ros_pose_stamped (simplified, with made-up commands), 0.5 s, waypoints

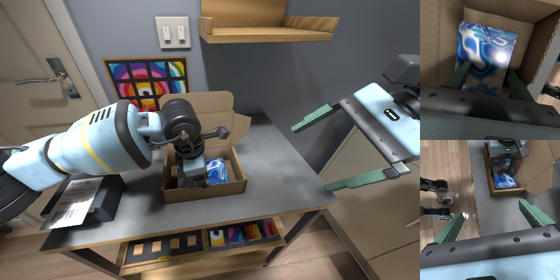R 401 -234 997, 24 59 -77, 95 2 31, 110. L 513 -35 831, 10 -20 -97, -99 0 -11, 75. Base. Camera 235 -13 1194, 76 -12 -64, -15 -99 0
right_pose: {position: {x: 0.4013, y: -0.2338, z: 0.9969}, orientation: {x: -0.623, y: -0.706, z: -0.318, w: 0.114}}
right_gripper: {position: 0.1100}
left_pose: {position: {x: 0.5128, y: -0.0348, z: 0.8310}, orientation: {x: 0.697, y: -0.708, z: 0.107, w: 0.033}}
left_gripper: {position: 0.0745}
base: {forward: 0.0000, left: 0.0000, turn_left: 0.000}

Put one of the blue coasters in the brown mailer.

right_pose: {position: {x: 0.4012, y: -0.2338, z: 0.9970}, orientation: {x: -0.624, y: -0.705, z: -0.318, w: 0.114}}
left_pose: {position: {x: 0.5093, y: -0.0095, z: 0.8921}, orientation: {x: 0.722, y: -0.680, z: 0.120, w: 0.030}}
left_gripper: {position: 0.0295}
